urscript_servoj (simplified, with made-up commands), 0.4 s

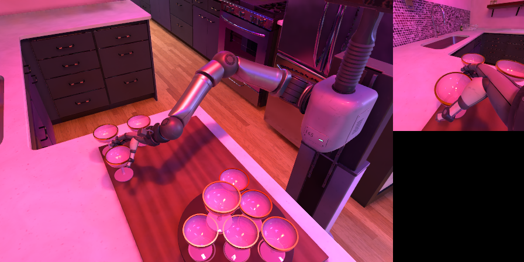R joints 121 34 35 75 60 56 -17, 698 -330 1020, 76 0 -64, 1 -100 0, 81, tips 13 -19 99, 17 97 99, 3 98 101, -11 98 98. Torso joints 750. Base. Camera 869 309 1623, -47 -62 -63, -80 60 0
servoj([2.1195, 0.5988, 0.6050, 1.3086, 1.0405, 0.9860, -0.2995])
rq_move(0)
set_thumb([0.013, -0.019, 0.099])
set_index([0.017, 0.097, 0.099])
set_middle([0.003, 0.098, 0.101])
set_ring([-0.011, 0.098, 0.098])
set_torso([0.750])
set_base([0.000, 0.000, 0.0000])

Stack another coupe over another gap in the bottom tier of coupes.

servoj([2.0806, 0.5810, 0.6065, 1.2699, 1.0356, 0.9664, -0.2874])
set_thumb([0.013, -0.014, 0.102])
set_index([0.017, 0.091, 0.104])
set_middle([0.003, 0.090, 0.105])
set_ring([-0.011, 0.089, 0.102])
